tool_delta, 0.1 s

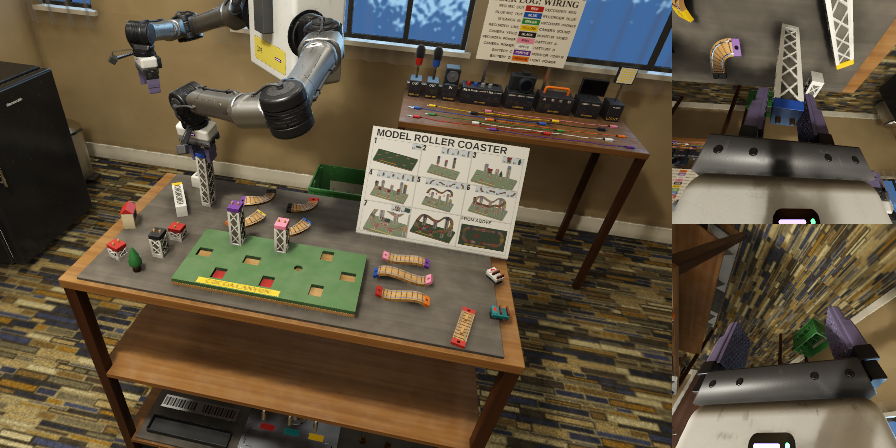R -619 574 1579, 0 100 0, -56 0 83, 94. L -334 607 1147, 7 98 20, -95 0 31, 37. Base. Camera 782, 4 58 81, 100 -6 0

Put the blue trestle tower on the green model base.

R500500500 L500500500500500500463 B500500500
